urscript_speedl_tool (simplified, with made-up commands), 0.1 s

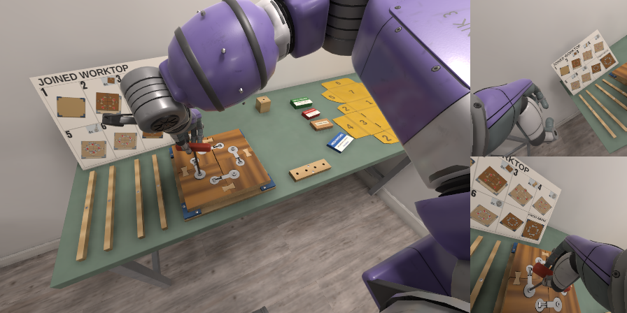R -123 335 329, 0 100 0, 4 0 100, 12, tips 11 31 124, 21 58 125, 3 58 125, -13 58 121. L -495 96 77, 0 100 0, 38 0 -93, 12, tips 18 -28 106, 18 -66 108, 6 -43 74, -10 -40 65. Base. Head -22 49. Camera 504, 0 76 65, 100 0 0

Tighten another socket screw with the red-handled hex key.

right: speedl(in_tool([-0.003, 0.002, 0.002, 0.00, 0.01, 0.36]), a=5)
right: rq_move(254)
right: set_thumb([0.000, 0.000, 0.000])
right: set_index([0.000, 0.000, 0.000])
right: set_middle([0.000, 0.000, 0.000])
right: set_ring([0.000, 0.000, 0.000])
left: speedl(in_tool([0.000, 0.000, 0.000, 0.00, 0.00, 0.00]), a=5)
left: rq_move(222)
left: set_thumb([0.000, 0.000, 0.000])
left: set_index([0.000, 0.000, 0.000])
left: set_middle([0.000, 0.000, 0.000])
left: set_ring([0.000, 0.000, 0.000])
set_base([0.000, 0.000, 0.00])
set_head([0.00, 0.00])
